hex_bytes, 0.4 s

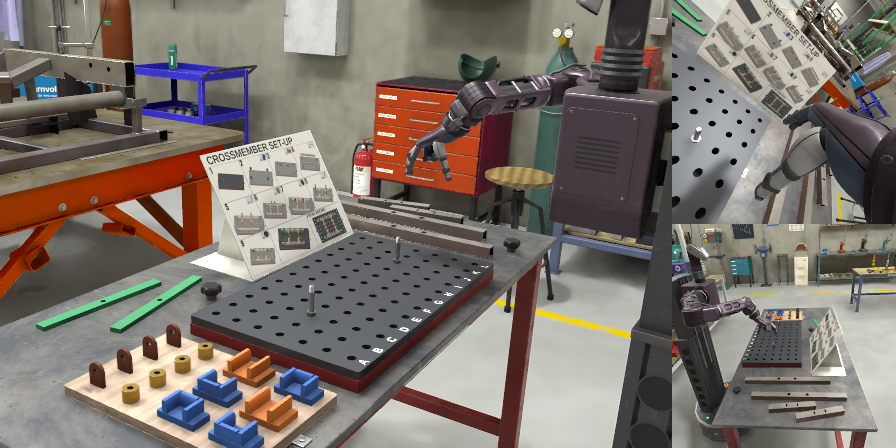R 223 383 1591, 0 100 0, -81 0 58, 81, tips 13 -11 103, 20 89 104, 5 90 105, -9 34 56, -18 33 50. Base. Camera 588, 1 31 95, 100 -3 0

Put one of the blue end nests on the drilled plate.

802802800800800800000800800800800800800800800800800800800800800800657DD282E
